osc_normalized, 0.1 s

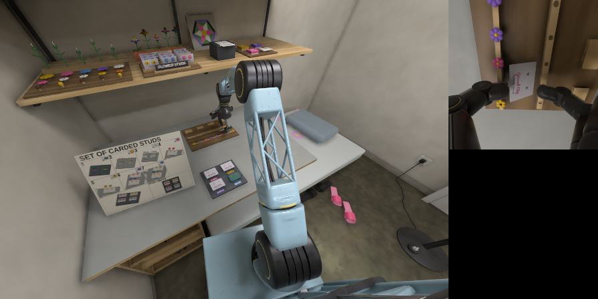R 857 3 827, 2 0 -100, 96 26 2, 40, tips 0 -33 158, 30 124 157, 0 30 160, -30 123 159. Base. Camera 19 186 1496, 67 -15 -72, -22 -98 0

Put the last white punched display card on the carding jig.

[-0.144, 0.010, 0.006, 0.000, 0.000, 0.000, 0.47, 0.000, 0.000, 0.000, 0.000, 0.000, 0.000, 0.000, 0.000, 0.000, 0.000, 0.000, 0.000, 0.000, 0.000, 0.000]
